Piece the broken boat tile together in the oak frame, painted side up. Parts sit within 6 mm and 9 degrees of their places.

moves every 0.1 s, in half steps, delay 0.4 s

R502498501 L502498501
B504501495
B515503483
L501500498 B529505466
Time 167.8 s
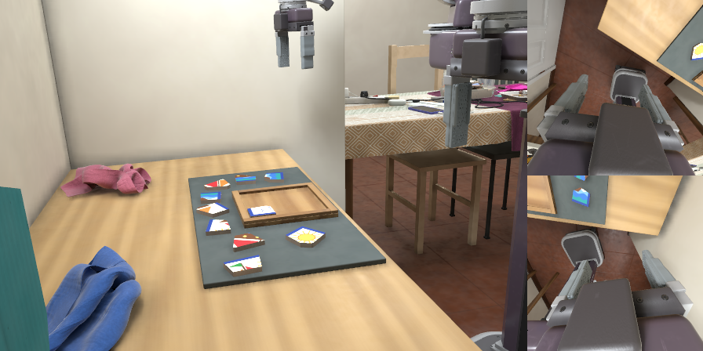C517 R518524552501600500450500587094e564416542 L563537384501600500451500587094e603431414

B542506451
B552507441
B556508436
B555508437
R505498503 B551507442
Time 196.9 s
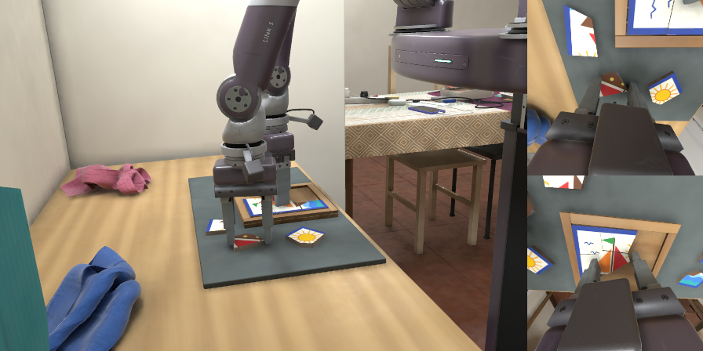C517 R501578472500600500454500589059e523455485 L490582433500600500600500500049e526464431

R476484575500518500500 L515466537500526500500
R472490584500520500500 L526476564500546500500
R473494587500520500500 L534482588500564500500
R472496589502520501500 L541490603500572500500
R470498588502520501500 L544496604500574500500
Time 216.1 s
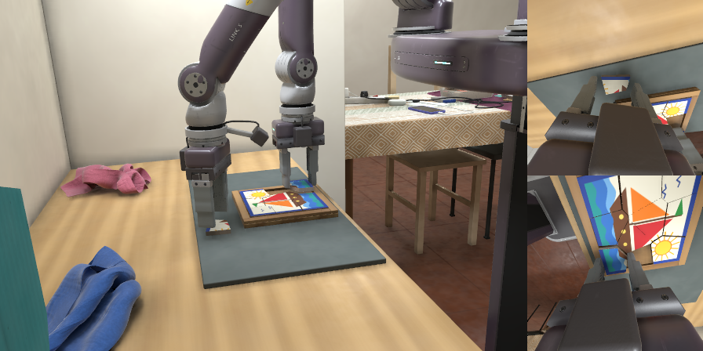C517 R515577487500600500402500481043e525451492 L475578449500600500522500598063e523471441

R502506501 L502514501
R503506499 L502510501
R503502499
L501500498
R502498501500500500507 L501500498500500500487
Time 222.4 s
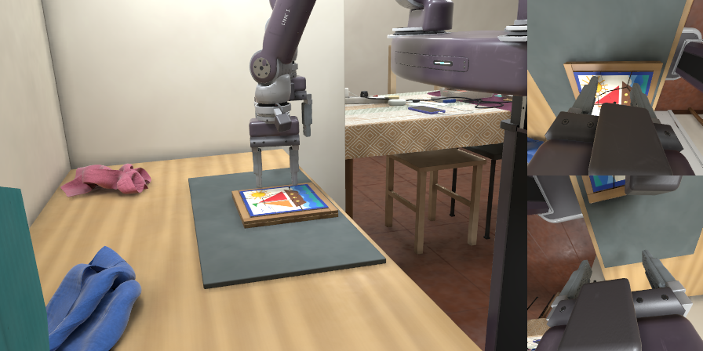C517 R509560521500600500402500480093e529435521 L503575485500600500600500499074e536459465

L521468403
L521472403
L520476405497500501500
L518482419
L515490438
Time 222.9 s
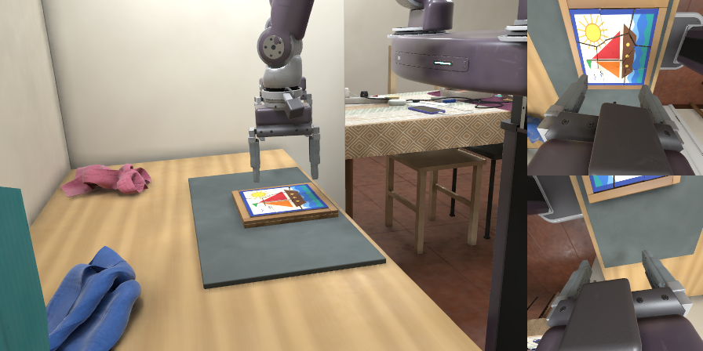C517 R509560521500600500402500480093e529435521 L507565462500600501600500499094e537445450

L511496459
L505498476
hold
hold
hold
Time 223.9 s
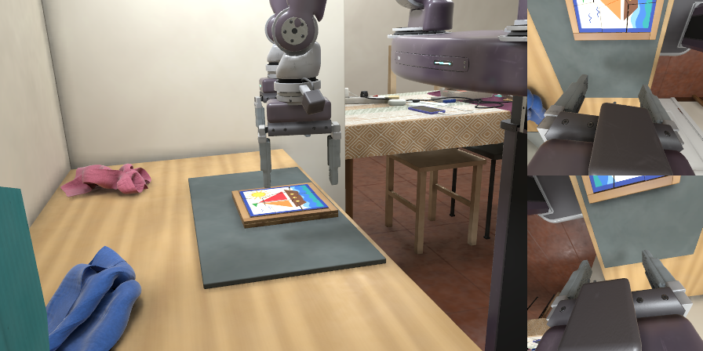C517 R509560520500600500402500480093e529435521 L512560437500600500600500499094e539438434

hold
hold
hold
hold
hold
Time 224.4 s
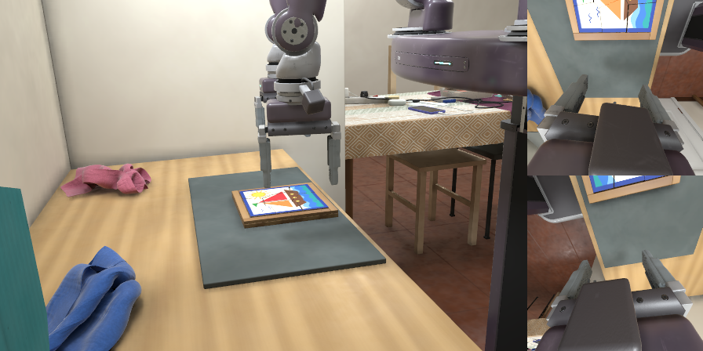C517 R509560520500600500402500480093e529435521 L512560437500600500600500499094e539438434

hold
hold
hold
hold
hold
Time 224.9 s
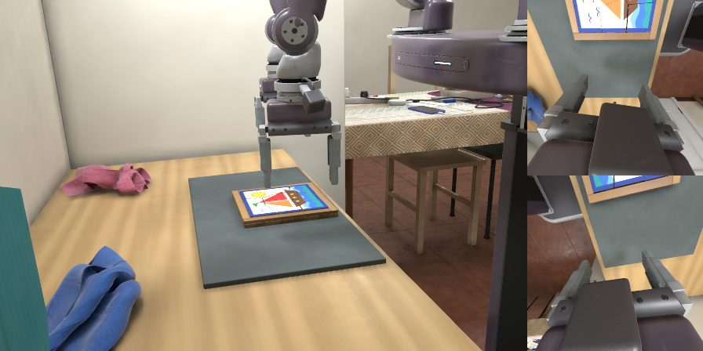C517 R509560520500600500402500480093e529435521 L512560437500600500600500499094e539438434

done
